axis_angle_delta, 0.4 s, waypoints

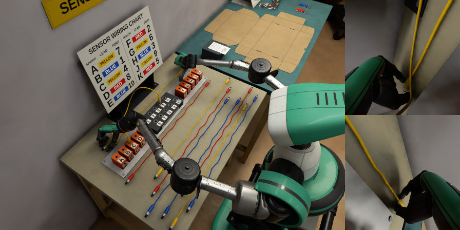R 776 -364 864, -1 -62 -78, 100 -2 1, 5, tips 15 33 124, 16 61 125, 7 45 63, -10 43 56, -22 42 51. L 783 308 863, 0 68 -73, -100 0 0, 12, tips 15 -27 125, 15 -65 126, 6 -43 72, -10 -40 64, -21 -38 57. Base. Camera 224 624 1805, 34 -53 -78, -83 -55 2

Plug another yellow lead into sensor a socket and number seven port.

right position: 0.0 -0.3 0.1; gripper: 0.8; thumb: 0.0 -0.3 0.0; index: 0.0 0.2 0.0; middle: 0.0 0.0 0.4; ring: 0.0 -0.2 0.4; little: 0.1 -0.2 0.3
left position: -0.1 -1.1 0.1; rotation: 0.01 -0.13 -0.99 0.5; thumb: 0.0 0.0 0.0; index: -0.1 -0.1 0.0; middle: 0.0 -0.1 0.3; ring: 0.0 0.0 0.2; little: 0.0 -0.1 0.2
base: 0.0 0.0 0.0
